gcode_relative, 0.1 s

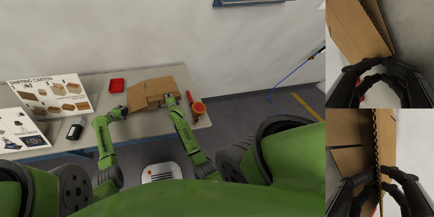R 590 -124 103, 89 4 -46, 45 3 89, 0, tips 18 -6 146, 18 6 146, -18 7 146, -18 -5 146. L 577 214 22, 68 -35 -64, -57 30 -77, 0, tips 18 8 146, 18 -5 146, -18 -4 146, -18 8 146. Base. Head -9 58. Camera 100 -11 754, 52 -8 -85, -16 -99 0

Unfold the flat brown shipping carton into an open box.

T1 G91 G1 X-0.8 Y8.2 Z12.6 A0.1 B-0.4 C0.1 S0.0
T2 M100 (thumb) 0.5 -1.0 -0.4
T2 M100 (index) 0.0 0.8 -1.1
